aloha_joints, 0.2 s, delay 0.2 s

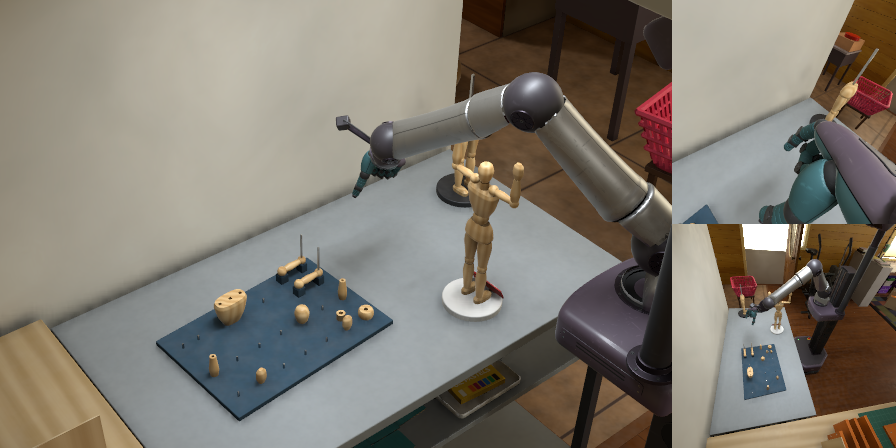R joints -34 47 -18 80 -39 37 120, 692 157 235, 33 19 -93, 50 -87 0, 51, tips 15 2 124, 16 92 126, 7 44 74, -10 41 66, -21 39 60. Torso joints 688. Base. Camera -703 1328 1517, 62 -49 -61, -62 -79 0
[-0.598, 0.825, -0.314, 1.390, -0.672, 0.639, 2.096, 0.53, 0.015, 0.002, 0.124, 0.016, 0.092, 0.126, 0.007, 0.044, 0.074, -0.010, 0.041, 0.066, -0.021, 0.039, 0.060, 0.688, 0.000, 0.000, 0.000]

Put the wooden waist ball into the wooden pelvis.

[-0.832, 0.888, -0.392, 1.567, -0.777, 0.532, 2.394, 0.53, 0.015, 0.002, 0.124, 0.016, 0.092, 0.126, 0.007, 0.044, 0.074, -0.010, 0.041, 0.065, -0.021, 0.039, 0.059, 0.689, 0.000, 0.000, 0.000]
